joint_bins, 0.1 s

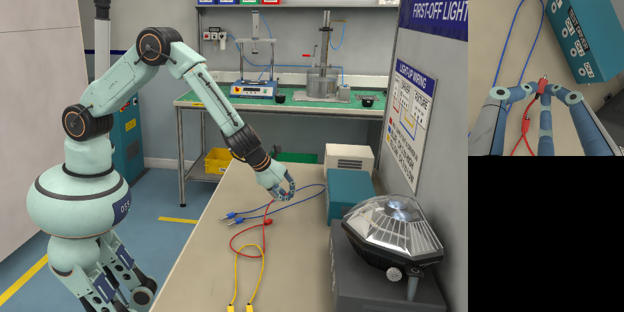R joints 17 37 95 67 33 -19, 626 -68 77, 51 34 -79, 59 -81 3, 6, tips 0 -23 146, 7 1 148, -3 1 146. Torso joints 285. Base. Camera 599 -1148 608, -12 93 -35, 99 13 0

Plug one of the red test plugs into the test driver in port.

117 125 134 138 110 136 35 128 128 128 128 128 128 128 128 128 128 128 128 128
